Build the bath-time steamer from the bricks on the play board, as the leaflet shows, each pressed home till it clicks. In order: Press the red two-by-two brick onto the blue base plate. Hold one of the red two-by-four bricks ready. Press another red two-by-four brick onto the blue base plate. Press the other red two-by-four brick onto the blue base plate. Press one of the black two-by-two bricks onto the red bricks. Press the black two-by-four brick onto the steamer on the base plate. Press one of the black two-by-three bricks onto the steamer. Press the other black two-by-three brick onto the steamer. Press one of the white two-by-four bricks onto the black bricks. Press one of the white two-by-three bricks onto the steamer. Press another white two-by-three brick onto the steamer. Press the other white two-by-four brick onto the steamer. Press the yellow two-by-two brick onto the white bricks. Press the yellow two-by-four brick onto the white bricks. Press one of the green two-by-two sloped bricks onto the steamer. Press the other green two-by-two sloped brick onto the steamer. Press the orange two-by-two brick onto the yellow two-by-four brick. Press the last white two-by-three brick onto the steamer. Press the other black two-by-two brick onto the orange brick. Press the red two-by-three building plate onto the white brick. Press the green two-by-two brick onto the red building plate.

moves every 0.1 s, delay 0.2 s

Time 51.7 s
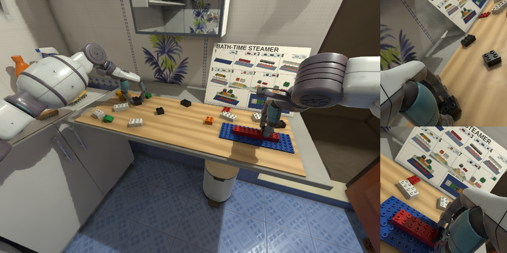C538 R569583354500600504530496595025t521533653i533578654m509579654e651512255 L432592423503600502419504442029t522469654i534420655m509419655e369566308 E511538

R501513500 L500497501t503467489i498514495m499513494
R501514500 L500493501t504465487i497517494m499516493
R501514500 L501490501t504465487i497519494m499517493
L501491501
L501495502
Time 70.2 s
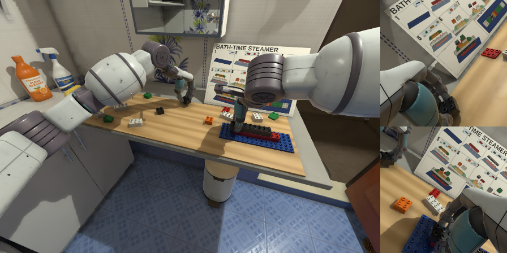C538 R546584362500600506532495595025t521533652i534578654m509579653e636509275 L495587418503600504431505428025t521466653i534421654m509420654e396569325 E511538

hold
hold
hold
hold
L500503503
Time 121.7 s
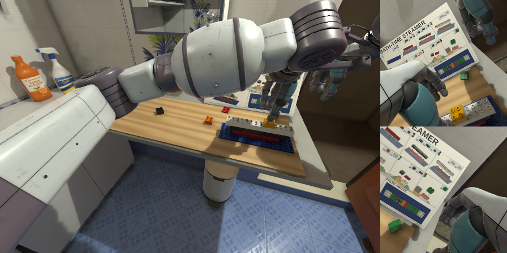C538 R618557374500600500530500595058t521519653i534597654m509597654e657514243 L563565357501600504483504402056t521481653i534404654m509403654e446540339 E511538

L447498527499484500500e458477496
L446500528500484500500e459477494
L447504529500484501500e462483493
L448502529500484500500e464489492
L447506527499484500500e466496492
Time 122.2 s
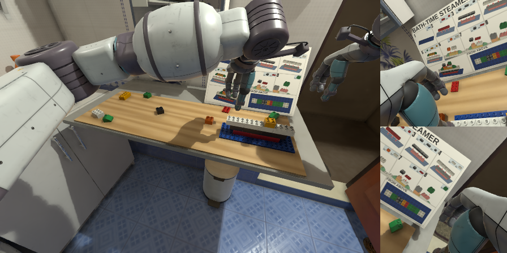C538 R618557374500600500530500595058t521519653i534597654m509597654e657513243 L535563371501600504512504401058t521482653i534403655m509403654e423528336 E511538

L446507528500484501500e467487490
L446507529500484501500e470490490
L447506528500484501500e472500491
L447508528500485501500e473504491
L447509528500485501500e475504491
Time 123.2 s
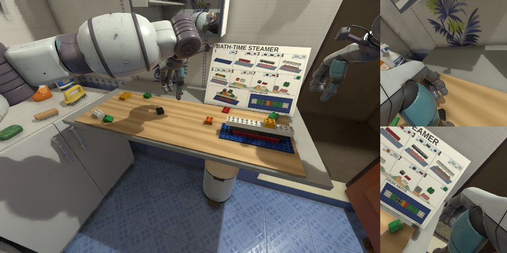C538 R618557374500600500530500595058t521519653i534597654m509597654e657514243 L477572402498600502565503424058t521482653i534403655m509403654e394528326 E511538

L447508528500484501500e488504494
L446508528500484501500e492503496
L447509528501484501500e494503497
L447509528501485501500
L447509529501485501500
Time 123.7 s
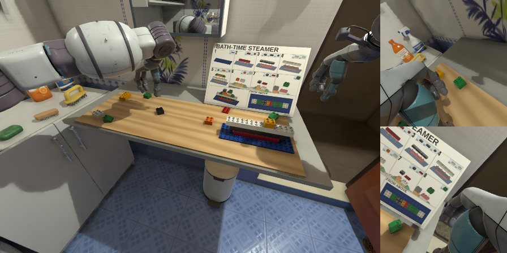C538 R618557375500600500530500595058t521519653i534597654m509597654e657514243 L448577417497600502585503447058t521482653i534403655m509403654e388531324 E511538

L447508529501484500500e502504502
L450507527501485500500e505502504
L454505524501487501500e506501503
L467504518501490501500
L481503511501494501500
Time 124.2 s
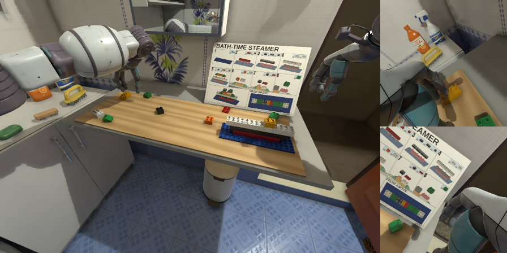C538 R618557374500600500530500595058t521519653i534597654m509597654e657514243 L420581431497600500596503473058t521482653i534403655m509403654e389533324 E511538

L492503505
L498501502501499501500
hold
hold
R497505501500497500500 L496506503t500497500i500502500m500502500
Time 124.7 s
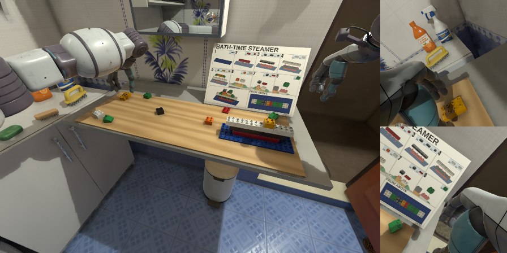C538 R618557375500600500530500595058t521519653i534597654m509597654e657514243 L415583434496600501598504479059t521482653i534403655m509402654e391534325 E511538

R493511504500493499500 L492513505500501500500t500494500i500505500m500505500
R487517508500486499500 L492519506i500505500
R481518510501479499500 L495520505t500496500i500505500m500505500
R478521511501475498500 L498517502t500497500i500505500m500505500
R477522512501474498500e496510513 L499511500t500497500i500505500m500505500
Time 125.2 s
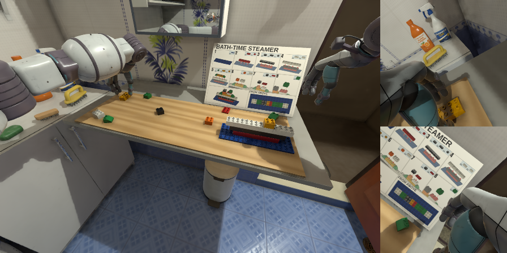C538 R613563377502600501511499599058t521519653i534597654m509597654e657517245 L412590436496600501598504478048t521476653i534408655m509408654e391537325 E511538

R476523512500473499500e495510515 L499504500t500497500i500505500m500505500e499499500
R477523512500473499500e494513517 Lt500497500i500505500m500505500
R478521512501475498500e493512518 L500500500t500497500i500505500m500505500
R479520511500477498500e492512518 Lt500497500i500505500m500505500
R484517508500483499500e493509515 Lt500496500i500505500m500505500
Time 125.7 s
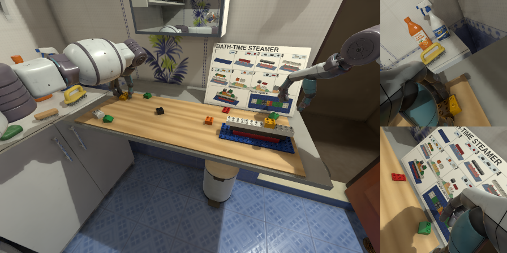C538 R600575384505600503463499593058t521519653i534597654m509597654e654523254 L411592436496600501598504478035t521472653i534416655m509416654e390538325 E511538

R491514505500489500500e496508509 Lt500496500i500505500m500505500
R496507502e498505505 L500500500t500496500i500505500m500505500
L500499500t500494499i499503499m500502499
R500499500500500500500 L500494500t502480495i498509497m499508496
L501488499t503467490i498514495m499514494
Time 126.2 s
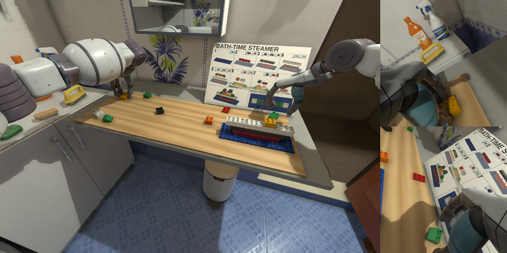C538 R596580386506600504446500584058t521519653i534597654m509597654e651526259 L411592436496600501597504478028t521470653i534422655m509421655e390537325 E511538

L507485496500502500500t504465488i498517494m499515493
L515485492500505500500t504464488i498519494m499517493
L530485484500510500500e491491495
L543485477500514500500e489491493
L550486472499516500500e491492494
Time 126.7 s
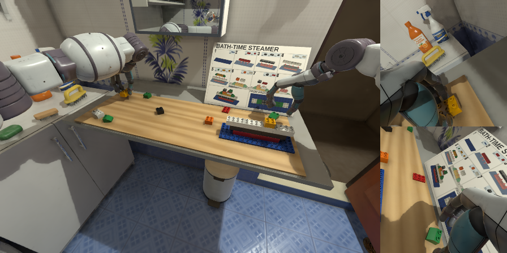C538 R596580386506600504446500584058t521519653i534597654m509597654e652526258 L418585433496600502595504470025t521468653i534422655m509422654e388534324 E511538

L553489470499517500500e494494496
L555492469499518500500e498497499
L556491470499518500500e499497499
L555492470499518499500e502496501
L555493470499518499500e506495503
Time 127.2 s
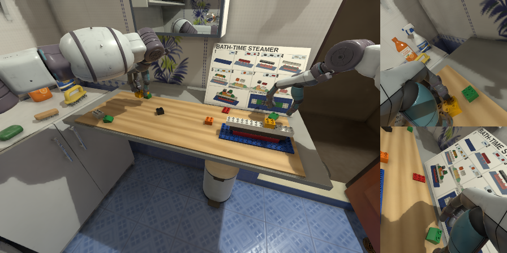C538 R596581386506600504446500584058t521519653i534597654m509597654e652526259 L447579417496600503581506442025t521468653i534423655m509422654e385532322 E511538

L556493470499518500500e508496504
L556494470499518500500e511498506
L555495470499518499500e514496507
L555494470499518499500e514497507
L556493470499518499500e517496508
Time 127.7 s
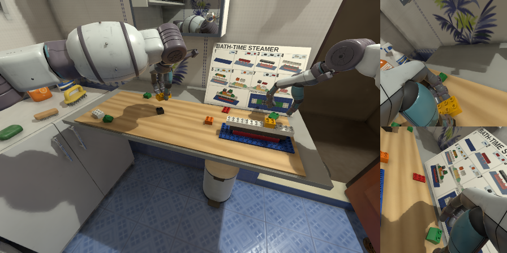C538 R596580386506600504446500584058t521519653i534597654m509597654e651526259 L476575401497600504558505418025t521468653i534423655m509422654e390529325 E511538

L555495470499518500500e520496509
L555495470499518500500e521495509
L555496470499518500500e525497510
L555495470500518499500e524497509
L555495470500518499500e526496509
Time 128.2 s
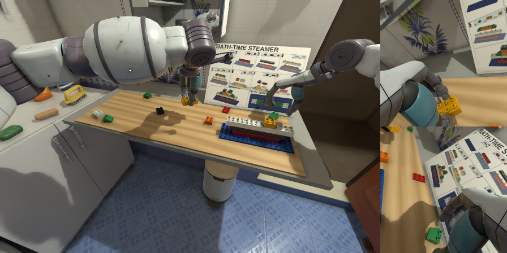C538 R596581386506600504446500584058t521519653i534597654m509597654e651526259 L506572385498600504527505404025t521468653i534423655m509422654e402527330 E511538

L555496470499518499500e528496509
L555497470499518499500
L555496470500518499500
L554496470500518500500e533497507
L552497472500517500500e534495506
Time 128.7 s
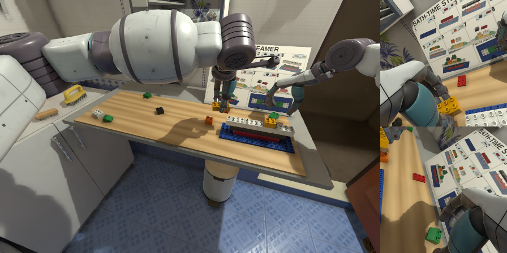C538 R596580386506600504446500584058t521519653i534597654m509597654e651526259 L539570366500600505490505401025t521468653i534423655m509422654e418525335 E511538

L547497474500515499500e531499505
L535499481499511499500e522503504
L522497490499507499500e513500502
L509499496e505501501
L502499499500501499500
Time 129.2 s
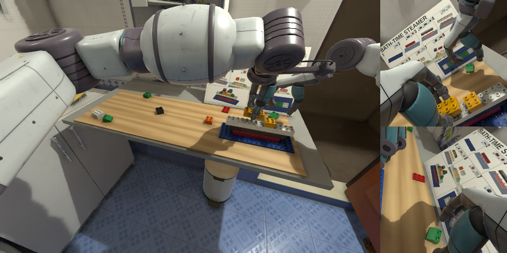C538 R596580386506600504446500584058t521519653i534597654m509597654e651525258 L557568356500600504470504405025t521468653i534423655m509422654e433523337 E511538

hold
hold
R498507504500498500500t500502500i500499500m500498500 L500502502499499499500
R496514506500496500500t500506500i500495500m500495500 L500504504
R496519506500495500500 L499506504499499499500
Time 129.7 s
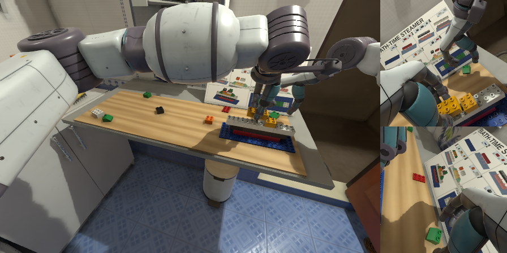C538 R595580387506600504445500584057t521519653i534597654m509597654e651526259 L558567356502600504470504405025t521468653i534423655m509422654e433524337 E511538

R497520505i500496500m500495500 L499508502499499499500
R498516503500498500500t500503500i500496500m500495500 L501510500t505463487
R499511500i500496500m500495500 L501512499
Rt500503500i500496500m500495500 L501510500
R500502500t500503500i500496500m500495500 L501507500
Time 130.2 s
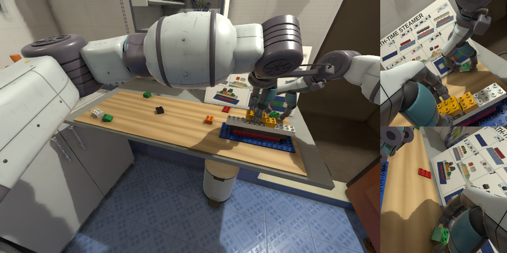C538 R594589388506600504441500581043t521526653i534589654m509589654e650530262 L558572357503600502471503404025t521468653i534423655m509422654e433527337 E511538

Rt500503500m500495500 L501504499
Rt500503500i500496500m500495500 L500503498
Rt500503500i500495500m500495500 L500502498
Rt500503500m500495500 L500502498
R501502499t500504500i499494500m500495500 L500506499
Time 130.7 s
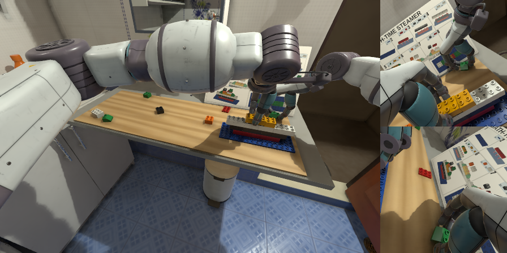C538 R594589389506600504441500581034t521530653i534587655m509581654e650531262 L558574357503600503471503404025t521467653i535422655m509422654e433528337 E511538

Rt500499500i499494500m500501500 L500510500
R501498499i500494499m500501499 L500514500e500503500
R501494500i500494499 L500518500
R500491501i500495500 L500516500t504465488
R500491502t501507499i499499499m500498499
